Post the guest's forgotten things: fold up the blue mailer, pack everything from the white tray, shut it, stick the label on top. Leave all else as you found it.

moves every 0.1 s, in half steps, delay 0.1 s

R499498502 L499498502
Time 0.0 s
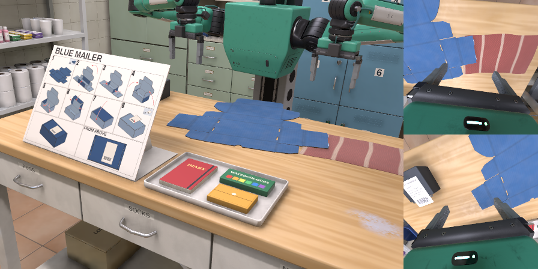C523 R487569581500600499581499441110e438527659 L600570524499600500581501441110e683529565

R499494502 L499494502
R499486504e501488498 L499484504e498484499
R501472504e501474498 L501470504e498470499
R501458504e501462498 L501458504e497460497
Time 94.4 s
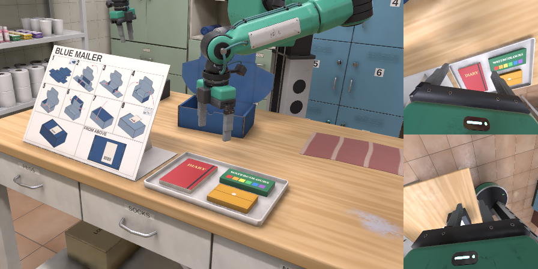C523 R419568670513599505556489582040e447497752 L508593472500600500559500419104e595511502

L450516430497442501500
L464510446497456501500
L477504466497472501500
L492500485499486502500
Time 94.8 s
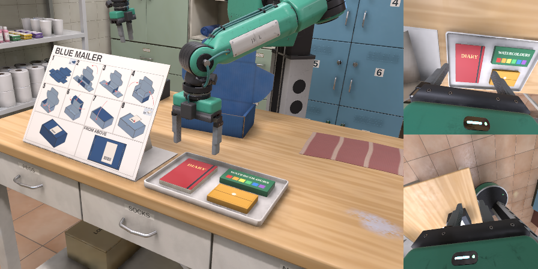C523 R419568670513599505556489582040e448497752 L498597459501600500584500446104e577510501

L499498497
hold
L501496503498500499500
hold
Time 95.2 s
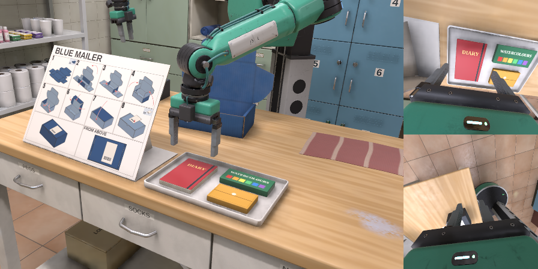C523 R419567670513599505556489582040e448497752 L497597458500600500586500450104e574510501

hold
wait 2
L503496504
L502494505
hold
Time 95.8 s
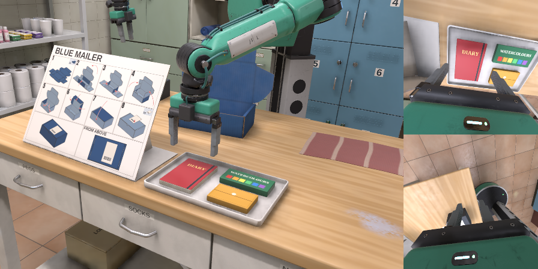C523 R419568670513599505556489582040e448497752 L497597458500600500587500450104e574510501

hold
hold
L496520500500498500503
L490546497
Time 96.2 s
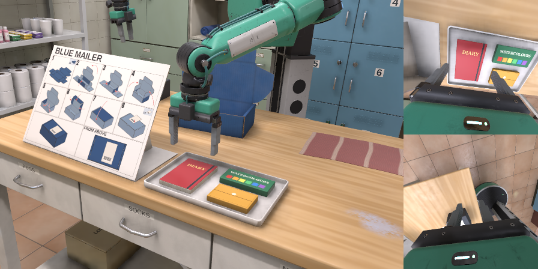C523 R419567670513599505556489582040e448497752 L497597458500600500587500450104e574510501

L490564497500498500500e450518502
L493566496
L496554500
L501540503
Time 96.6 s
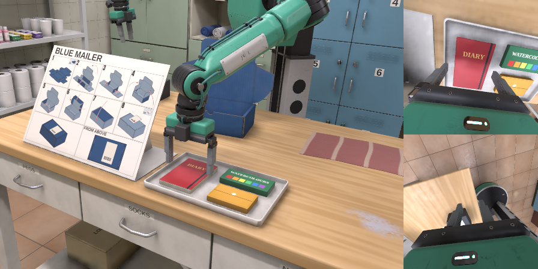C523 R419568670513599505556489582040e447497752 L495611457501600500587500451107e567514501

L504520502
hold
hold
L501496503500500500475
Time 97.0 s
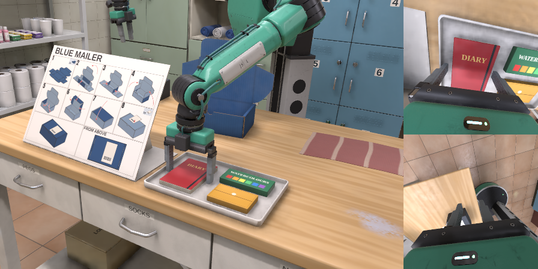C523 R419567670513599505556489582040e448497752 L495615457500600500587500451107e564516502

L501496503
hold
hold
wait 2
L501468503
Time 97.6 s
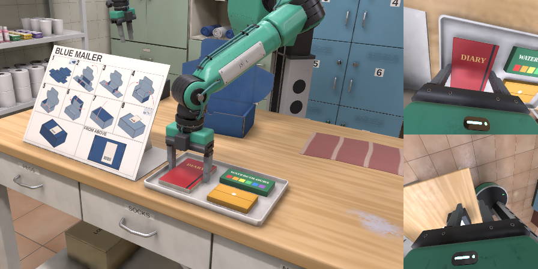C523 R419568670513599505556489582040e447497752 L495615457500600500587500451089e564516502

L501436503
L504400509499502502500
Re498502495 L511384519500510500500e546460496
L527394549502528501500e570466499
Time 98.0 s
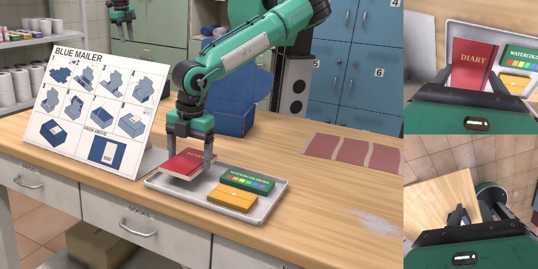C523 R419568670513599505556489582040e448497752 L495604457500600500587500451089e570512501

L544424582503548499500
L558456604503560499500
L558478612504564500500
L561490615504566500500
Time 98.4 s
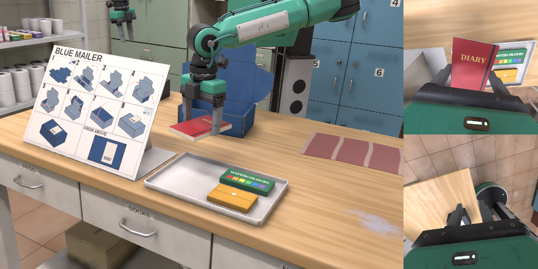C523 R419567670513599505556489582040e448497752 L503588472500600500568500427089e589509501

L560492617504568500500
L558492618504566500500
L551494621504564500500
L536500630504560500500
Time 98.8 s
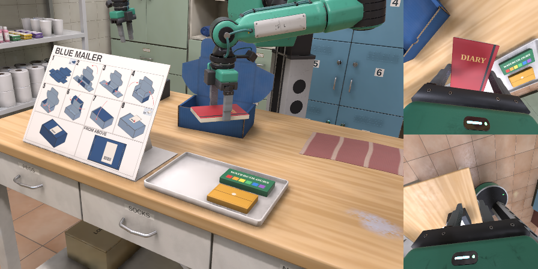C523 R419567670513599505556489582040e448497752 L516586495500600502526502403089e607514505

L518504634504554500500
L500510636504544500500
L487512634503536499500
L482514632503534499500
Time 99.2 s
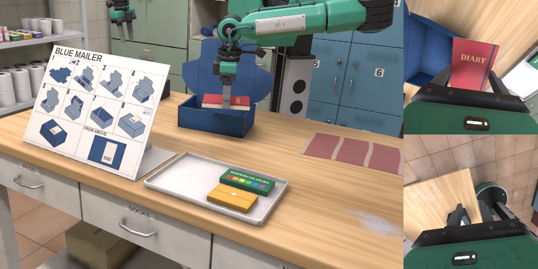C523 R419567670513599505556489582040e447497752 L520587522501600504488504401089e610515506

L483512621504530502500e417480479
Re498496495 L488510592504522502500e428480484
L493506559502514501500
L497502530
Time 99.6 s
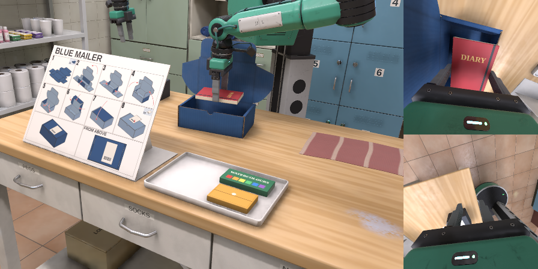C523 R419567670513599505556489582040e447496752 L517590546502600504467505406089e596511502

hold
hold
hold
hold
hold
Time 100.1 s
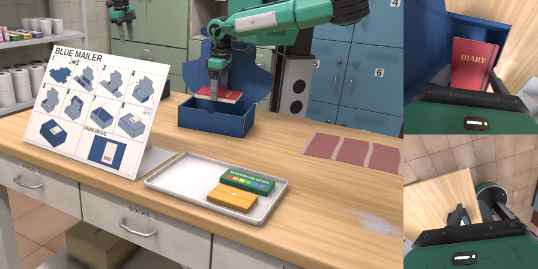C523 R419567670513599505556489582040e447496752 L516590550502600505465505407089e593510501

L499498502
hold
hold
hold
L503520504
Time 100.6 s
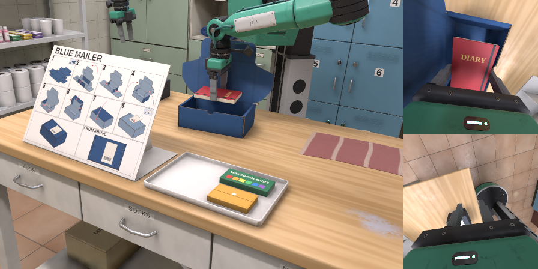C523 R419568670513599505556489582040e447496752 L516591550502600505465505407089e592510501

L503546504
L504574506
L504588506e461522498
L504580506e465526498
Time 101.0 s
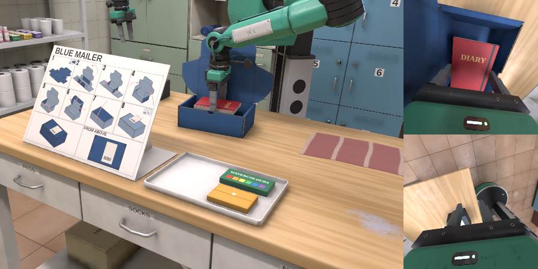C523 R419568670513599505556489582040e447496752 L516603550502600505465505407089e588512501

L504560506e470520498
L502534505e480512499
L503520504500500500510
L502506501
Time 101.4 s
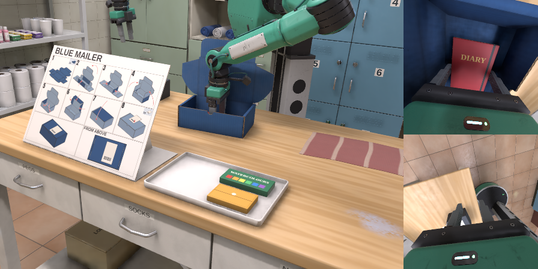C523 R419567670513599505556489582040e447496752 L516615551502600505465505407089e583516501

hold
hold
hold
hold
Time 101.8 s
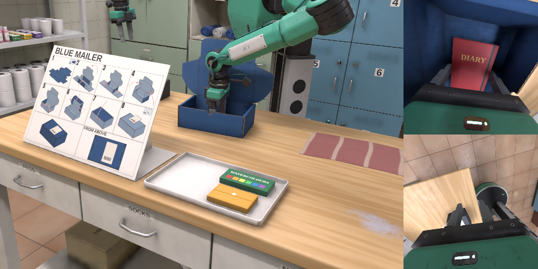C523 R419568670513599505556489582040e447496752 L516615551502600505465505407091e582516501

hold
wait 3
L500456500
L501412494500500500476
L505386476
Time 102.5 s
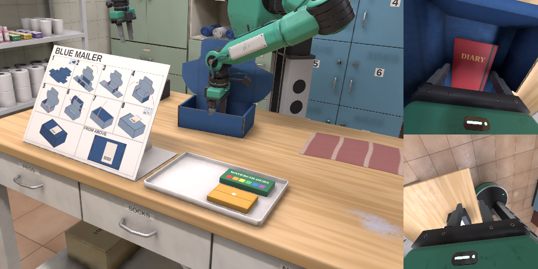C523 R419568670513599505556489582040e447496752 L516612551502600505465505407099e584516501

L512388453
L521416417
L530450385
L535474370
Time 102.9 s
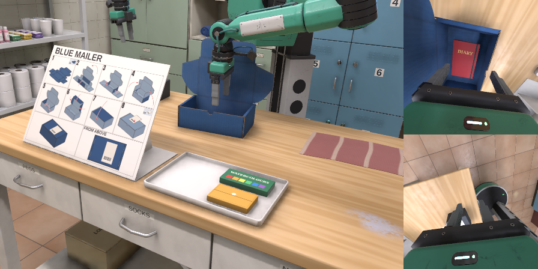C523 R419567670513599505556489582040e447496752 L518590540502600505464505407094e601513503

L535484366498502499500e562510524
L531494366498504499500e541510516
L526504366496506500500e518508509
L520514365496508500500e504502502
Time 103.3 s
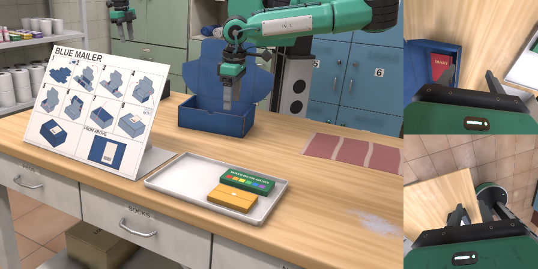C523 R419568670513599505556489582040e447497752 L525587512502600506463506407075e616515508

L517522361495510502500
L515524362495510502500
L516524365496510500500
L515524362496512500500
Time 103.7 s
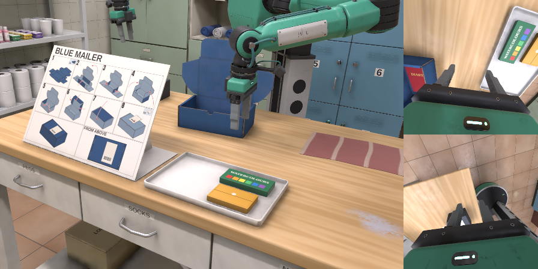C523 R419568670513599505556489582040e447496752 L528591483501600503457504410075e615515507

L515524367495512502500
L514520391495508502500
L510512422495506502500
L504504460
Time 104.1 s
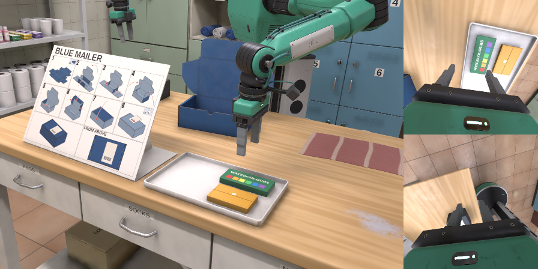C523 R419568670513599505556489582040e447496752 L531596456500600502451502413075e606514504

hold
hold
hold
hold
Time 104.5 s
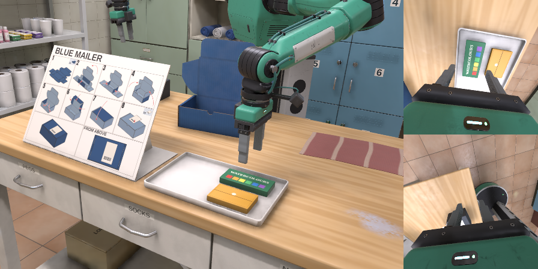C523 R419567670513599505556489582040e448496752 L532597451500600500449500414075e604514504

L498522499500498500495
L496546498
L496564498500498500500
L498568499500498500500
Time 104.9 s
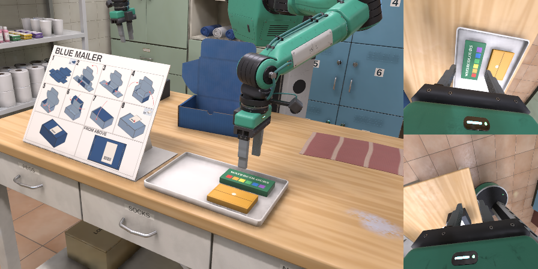C523 R419567670513599505556489582040e448496752 L531602450500600500450500413070e601514503

L501556503500498500500
L501540503e470502492
L501518503e479498496
hold
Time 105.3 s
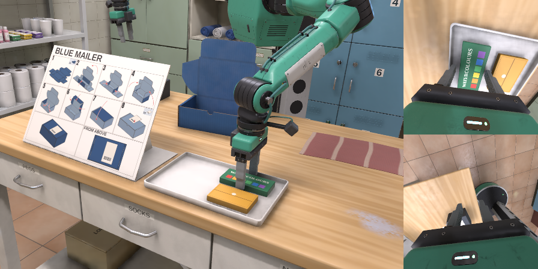C523 R419568670513599505556489582040e448496752 L531615450500600501451501413070e594515502

hold
L501498503500500500480
L501498503
hold
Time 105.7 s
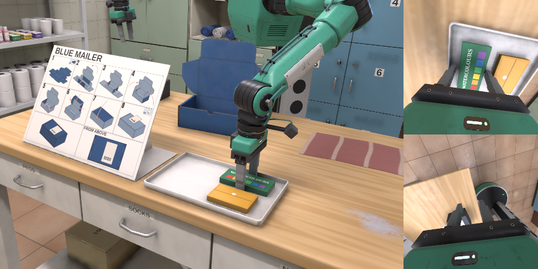C523 R419567670513599505556489582040e448496752 L531615450500600500451500413068e594515502

hold
hold
L501496503500500500492
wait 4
L503494504
hold
hold
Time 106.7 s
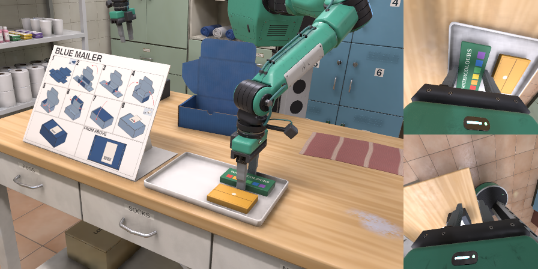C523 R419568670513599505556489582040e448496752 L531615450500600500451500413057e594515502

hold
L501468503
L501436503
L499402506
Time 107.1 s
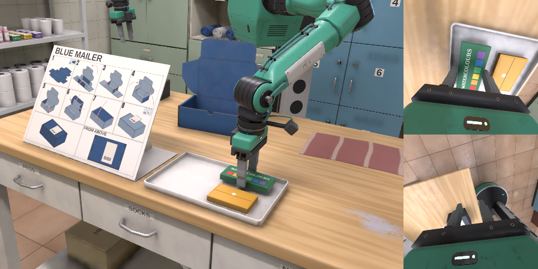C523 R419568670513599505556489582040e448496752 L531611450500600500451500413057e595514502

L497382519498498499500
L493392555498496499500
L489422590500494500500
L484458617500494500500
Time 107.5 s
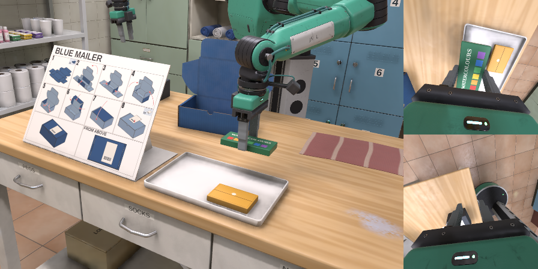C523 R419567670513599505556489582040e448496752 L530590457500600499453499412057e606514504

L482482632502492501500
L483496634502492501500e520508510
L482498636502492501500e512512508
L481498638502492501500
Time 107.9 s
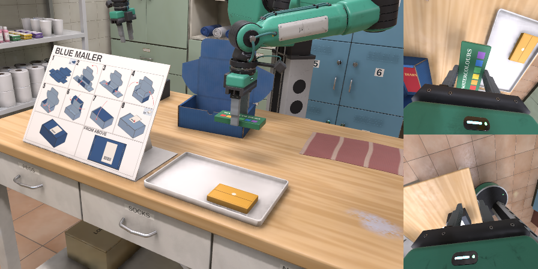C523 R419568670513599505556489582040e448497752 L526587484500600499458499409057e615515507

L481498638503492499500
L483504639503494499500
L480504640502496501500
L479506637502496501500
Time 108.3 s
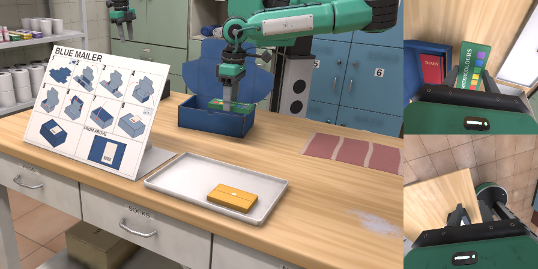C523 R419568670513599505556489582040e447496752 L522587512500600499463499407057e615515507

L480510635
L480512631
L481512624
L485508593e424492482
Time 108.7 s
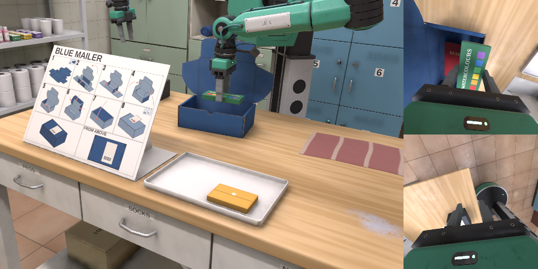C523 R419568670513599505556489582040e447496752 L518589539500600499464499407057e603513504

L491506563e441492489
L498502530e470496494
Le488500496
hold
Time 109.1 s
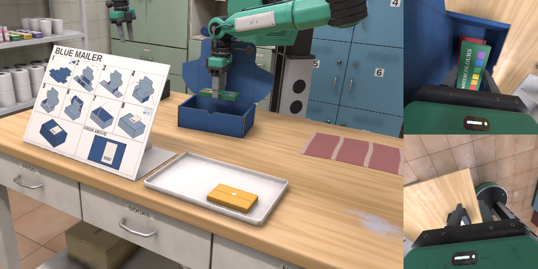C523 R419568670513599505556489582040e447496752 L516590550500600500464500407057e592512501

hold
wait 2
L502500501
hold
hold
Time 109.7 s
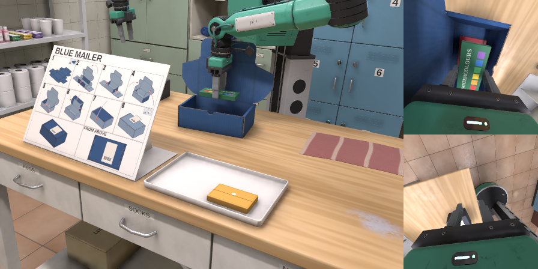C523 R419568670513599505556489582040e447496752 L516591550500600500464500407057e592512501

hold
L501518503
L501540503
L502564505
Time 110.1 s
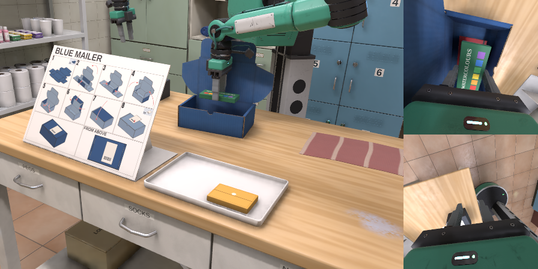C523 R419567670513599505556489582040e447496752 L516594550500600500464500407057e591512501

L502578505
L504570506e462510497
L503550504e470506498
L503532504e479504498
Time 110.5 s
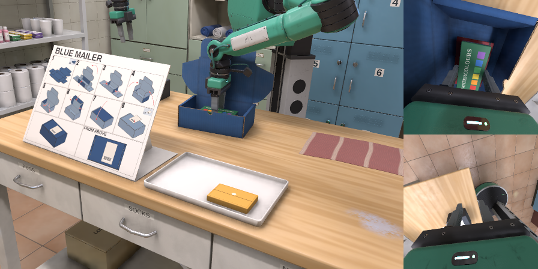C523 R419568670513599505556489582040e447496752 L516609551500600500464500407057e585515501

L504520502500500500510
L502506501
hold
hold
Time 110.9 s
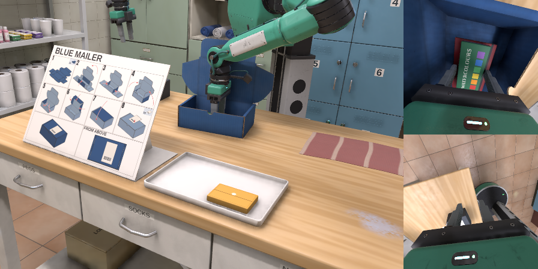C523 R419567670513599505556489582040e447496752 L517613551500600500464500407067e582516501

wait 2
L500454500503500499500
L500410491505500498514
L509394464505500498500
L518400433505500498500
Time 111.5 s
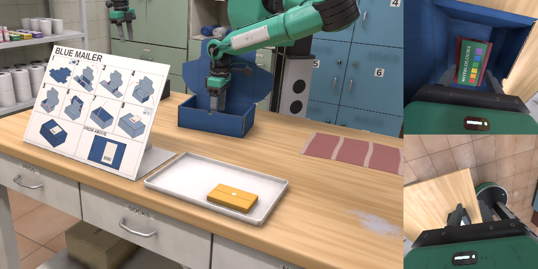C523 R419568670513599505556489582040e447496752 L516604550501600502464502407081e588514501

L527428400504500497500
L533460376
L534480365
L532488359
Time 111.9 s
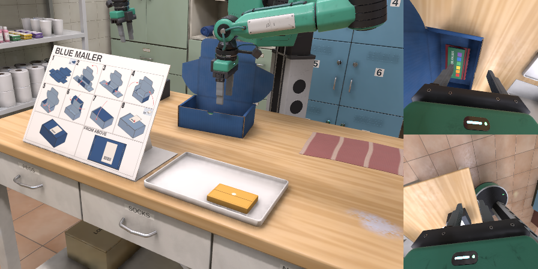C523 R419567670513599505556489582040e448496752 L521588531502600505464505407081e608514505

L519496358498504499500e522506511
L507506356497506501500e494504499
L495514357496508500500e472498488
L491518360496508500500
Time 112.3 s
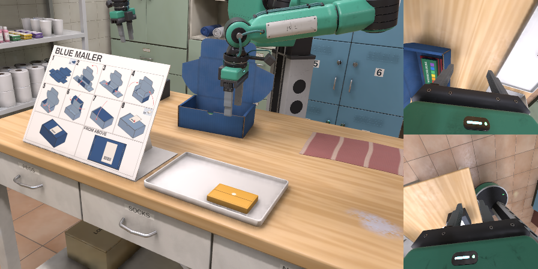C523 R419567670513599505556489582040e447497752 L524587501501600505462505408081e615515507

L490518359496508500500
L490518359495508502500
L490518359495510502500
L490518359496510500500e410490478
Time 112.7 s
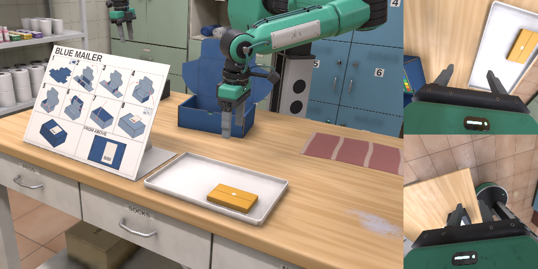C523 R419568670513599505556489582040e447497752 L522592470501600503456504410081e605514504

L488518358496508500500e392492480
L488516362495508502500e378502484
L490512386495508502500e385510492
L493508419
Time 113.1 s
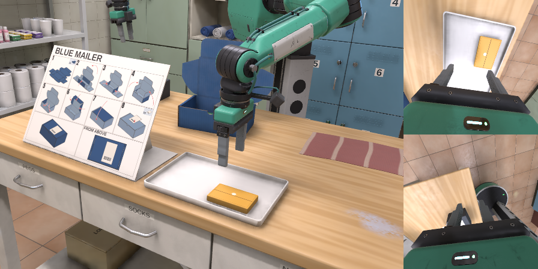C523 R419568670513599505556489582040e447496752 L519596441500600502451502413081e584512501

L497502461496502500500
L500500487
hold
L501496503
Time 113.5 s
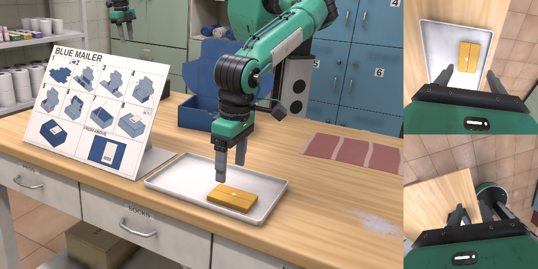C523 R419568670513599505556489582040e448497752 L518597429500600500448500414081e572515501

hold
hold
hold
hold
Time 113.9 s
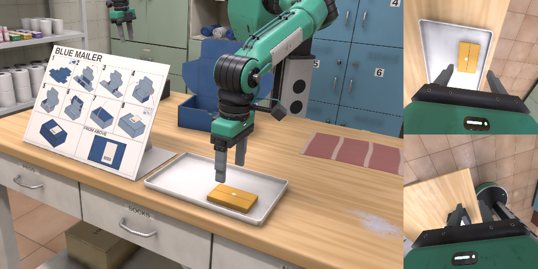C523 R419568670513599505556489582040e448497752 L518597429500600500449500414081e572515501

hold
L503494504
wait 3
L505520507500498500497
L510544512500496500500
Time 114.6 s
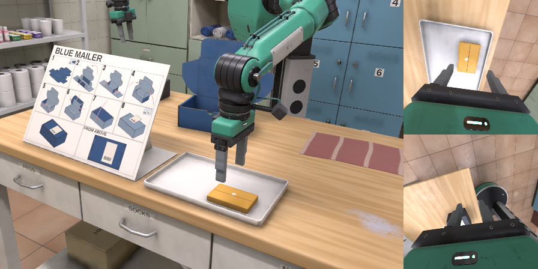C523 R419568670513599505556489582040e448497752 L518597429500600500449500414081e573515501

L512562512500496500500
L510568512500496500500
L507558508
L504540506
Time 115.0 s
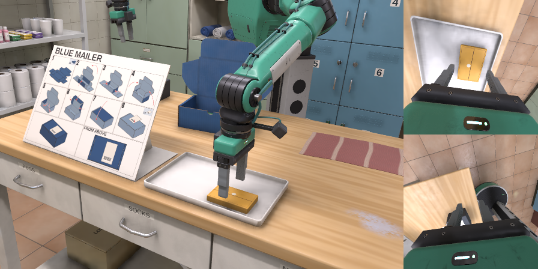C523 R419567670513599505556489582040e448497752 L520609431500600500451500413078e571519501

L502518505
hold
L502496501
L502496501500500500479
